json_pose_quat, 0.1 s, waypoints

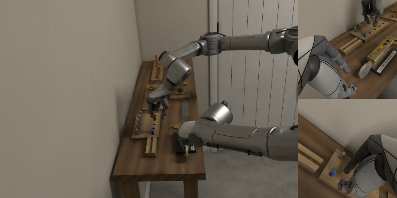R 707 -63 99, 0 0 -100, 100 2 0, 8, tips 16 34 135, 17 68 135, 7 47 80, -11 44 71. L 558 189 137, -16 -38 -91, -92 39 0, 12, tips 15 -31 134, 16 -71 136, 7 -47 80, -11 -44 71. Base. Camera 579 1118 810, 12 -88 -46, -99 -8 -10
{"right": {"position": [0.707, -0.063, 0.099], "rotation": [0.002, 0.699, 0.716, 0.000], "gripper": 0.008, "thumb": [0.016, 0.034, 0.135], "index": [0.017, 0.068, 0.135], "middle": [0.007, 0.047, 0.080], "ring": [-0.011, 0.044, 0.071]}, "left": {"position": [0.558, 0.189, 0.137], "rotation": [0.175, 0.539, -0.816, 0.118], "gripper": 0.012, "thumb": [0.015, -0.031, 0.134], "index": [0.016, -0.071, 0.136], "middle": [0.007, -0.047, 0.080], "ring": [-0.011, -0.044, 0.071]}, "base": [0.000, 0.000, 0.000]}

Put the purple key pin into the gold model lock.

{"right": {"position": [0.738, -0.090, 0.059], "rotation": [0.003, 0.705, 0.709, 0.000], "thumb": [0.015, 0.034, 0.135], "index": [0.016, 0.068, 0.135], "ring": [-0.011, 0.044, 0.070]}, "left": {"position": [0.558, 0.190, 0.136], "rotation": [0.172, 0.539, -0.816, 0.115], "thumb": [0.015, -0.030, 0.134], "index": [0.016, -0.070, 0.135], "ring": [-0.011, -0.044, 0.070]}}
